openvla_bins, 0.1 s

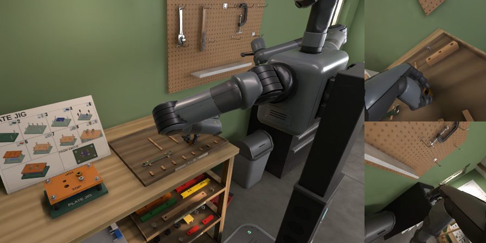R 479 -338 1407, 29 72 63, 28 -70 66, 96, tips 17 -13 122, 29 106 123, 6 107 125, -18 107 121. L 45 98 1162, -2 87 49, 75 34 -57, 14, tips 17 -31 123, 25 -62 125, 6 -60 125, -13 -40 63. Base. Camera 687, 1 -87 -49

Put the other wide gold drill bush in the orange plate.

128 128 128 128 128 128 255 128 128 128 128 128 128 128 128 128 128 128 128 128 128 128 128 128 128 1 128 128 128 128 128 128 128 128 128 128 128 128 128 128 128
